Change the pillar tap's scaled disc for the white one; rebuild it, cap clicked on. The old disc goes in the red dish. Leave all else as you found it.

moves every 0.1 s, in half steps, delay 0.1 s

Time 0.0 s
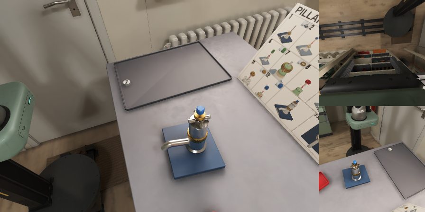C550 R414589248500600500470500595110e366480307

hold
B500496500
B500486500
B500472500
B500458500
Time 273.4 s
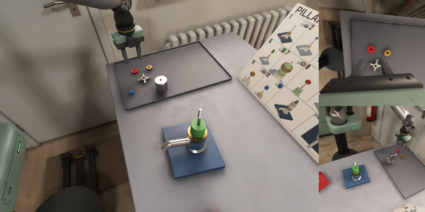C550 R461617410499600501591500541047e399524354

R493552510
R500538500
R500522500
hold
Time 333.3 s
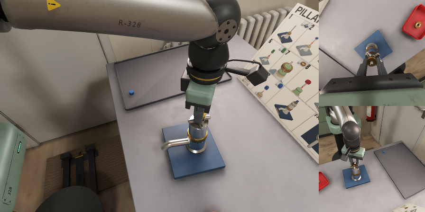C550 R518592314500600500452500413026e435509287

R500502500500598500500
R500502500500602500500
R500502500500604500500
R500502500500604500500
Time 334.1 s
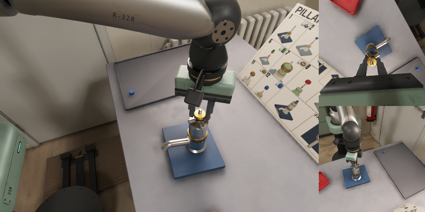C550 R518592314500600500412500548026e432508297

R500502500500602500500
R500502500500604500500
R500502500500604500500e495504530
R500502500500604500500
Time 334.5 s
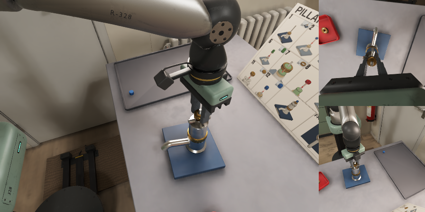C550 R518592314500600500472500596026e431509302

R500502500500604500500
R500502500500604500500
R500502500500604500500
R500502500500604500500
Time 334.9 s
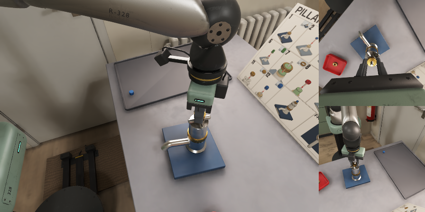C550 R518592314500600500549500587026e430510308

R500502500500604500500
R500502500500602500500
R500502500500602500500
R500502500500604500500
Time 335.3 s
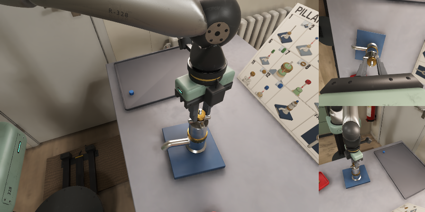C550 R518592314500600500596500526026e430512313

R500502500500604500500e498514529
R500502500500604500500
R500502500500592500500
R500502500500570500500
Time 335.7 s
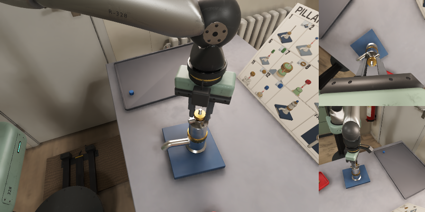C550 R518592314500600500588500453026e429515318

R500502500500544500500
R500502500500520500500
hold
hold
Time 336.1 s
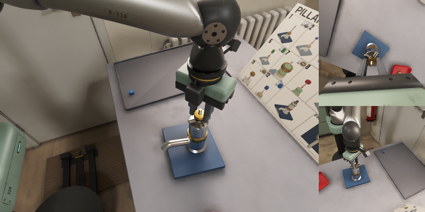C550 R518592314500600500576500435026e429515319

R500502500500498500512
hold
hold
hold
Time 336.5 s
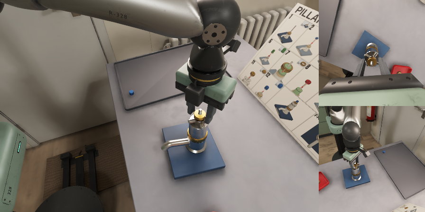C550 R518593314500600500577500436038e429515319

R500498500500496500500
R500498500500478500500
R500498500500454500500
R500500500500428500500
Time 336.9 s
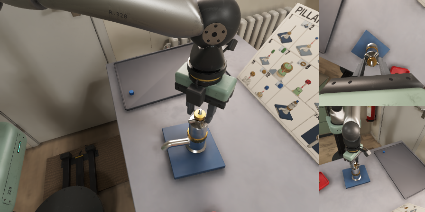C550 R517592314500600500587500451038e429515318

R500500500500408500500
R501500498500398500500
R500500500500396500500
R500500500500396500500
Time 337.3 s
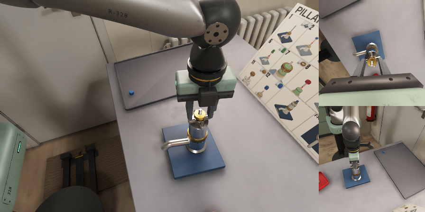C550 R518593314500600500597500523038e430512313

R500500500500396500500e503494482
R500500500500396500500
R500500500500398500500
R500500500500398500500
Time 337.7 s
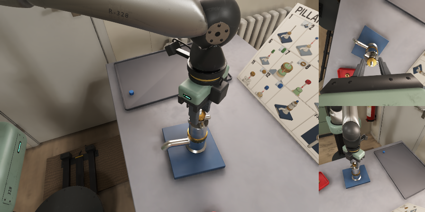C550 R517593314500600500552500585038e430510308

R500500500500396500500
R500500500500396500500
R501500498500396500500
R500500500500396500500
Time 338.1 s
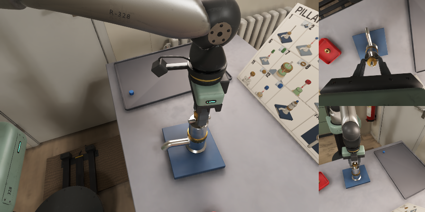C550 R518593314500600500476500597038e431509302

R500500500500396500500
R500500500500398500500
R500500500500398500500
R500500500500396500500
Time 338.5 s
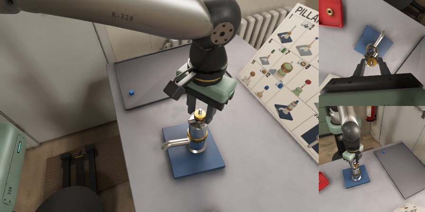C550 R518593314500600500414500551038e432508297

R500500500500396500500
R500500500500396500500
R500500500500396500500
R500500500500398500500e503500484
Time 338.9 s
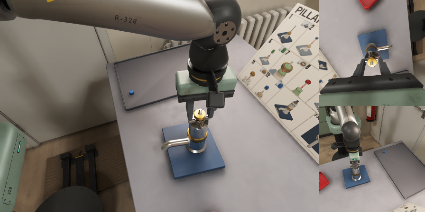C550 R518593314500600500403500474038e434509292

R500500500500398500500
R499500502500396500500
R500500500500400500500
R500500500500418500500
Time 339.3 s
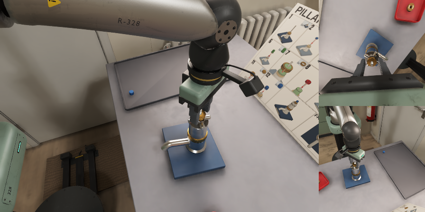C550 R518592314500600500450500414038e435509287

R500500500500442500500
R500500500500470500500
hold
hold
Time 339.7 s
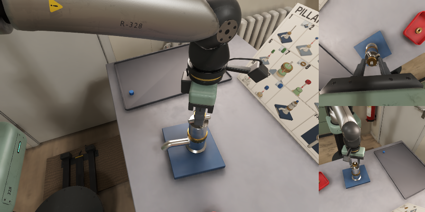C550 R518592314500600500475500403038e435509286

R500500500500500500462
hold
R500500500
hold
R500500500500504500500
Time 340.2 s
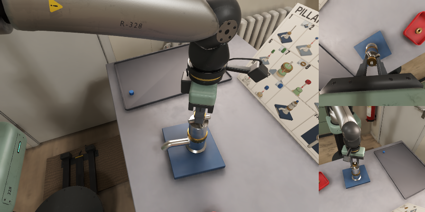C550 R518592314500600500475500403027e435509286

R500500500500522500500
R500500500500544500500
R500502500500570500500
R500502500500590500500
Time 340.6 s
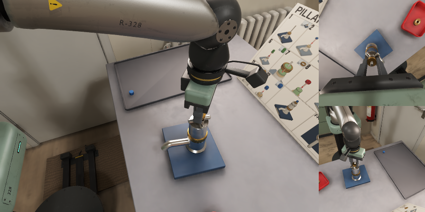C550 R518593314500600500445500416027e435509288

R500502500500600500500
R500502500500602500500
R500502500500600500500
R500502500500600500500
